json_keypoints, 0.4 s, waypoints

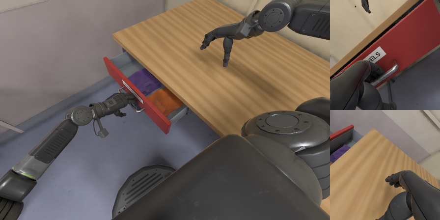R 367 -475 906, 0 0 -100, 100 7 0, 96, tips 15 -12 123, 21 106 124, 3 106 125, -12 107 122, -28 104 103. L 456 -124 671, 6 -42 -91, -13 90 -42, 56, tips 15 -11 124, 21 -82 126, 5 -82 125, -13 -83 122, -28 -85 109. Base. Head -34 54. Camera 119 -43 1264, 36 -33 -87, -56 -83 8
{"right": {"points": [367.6, -475.2, 1026.3, 309.5, -479.2, 906.4, 425.3, -471.6, 906.3], "thumb": [14.8, -12.3, 123.0], "index": [20.9, 105.9, 124.1], "middle": [3.5, 105.7, 124.9], "ring": [-12.5, 106.8, 121.9], "little": [-28.1, 103.8, 102.5]}, "left": {"points": [449.1, -73.4, 780.2, 451.4, -89.4, 655.4, 461.3, -157.7, 687.5], "thumb": [14.6, -10.9, 124.4], "index": [20.9, -82.1, 125.6], "middle": [4.5, -82.1, 125.5], "ring": [-12.9, -82.6, 121.9], "little": [-27.9, -85.3, 108.9]}, "base": [0.0, 0.0, 0.000], "head": [-0.600, 0.950]}

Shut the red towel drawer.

{"right": {"points": [367.6, -475.7, 1026.0, 309.8, -479.5, 906.1, 425.2, -472.0, 906.0], "thumb": [14.9, -12.1, 123.2], "index": [20.9, 106.2, 124.1], "middle": [3.6, 105.7, 124.9], "ring": [-12.5, 106.2, 122.0], "little": [-27.8, 103.5, 102.9]}, "left": {"points": [452.5, -98.2, 780.6, 454.6, -113.1, 655.4, 464.7, -182.9, 687.9], "thumb": [14.7, -10.9, 124.4], "index": [20.9, -82.0, 125.6], "middle": [3.4, -85.4, 125.5], "ring": [-12.9, -81.9, 122.0], "little": [-27.9, -85.2, 108.9]}}
